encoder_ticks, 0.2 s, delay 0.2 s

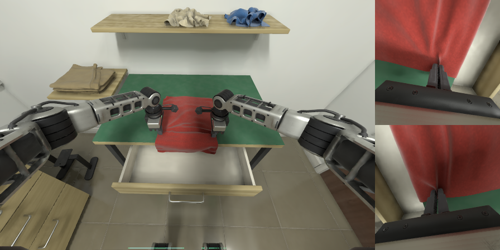R joints 60 21 -80 65 66 -76 -45, 511 -123 814, 0 3 -100, 100 -2 0, 5. L joints 64 20 -86 60 73 -73 -49, 524 132 815, -1 -3 -100, -100 1 1, 3. Torso joints 480. Base. Head 0 50. Camera 117 0 1349, 64 0 -77, 0 -100 0
2730,2290,1138,2791,2802,1185,1537,5,2777,2281,1070,2733,2876,1220,1485,3,480,0,0,2048,2049,2617

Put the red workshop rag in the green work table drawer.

2732,2291,1140,2792,2803,1182,1537,0,2778,2279,1071,2730,2876,1217,1484,2,481,0,0,2048,2049,2616
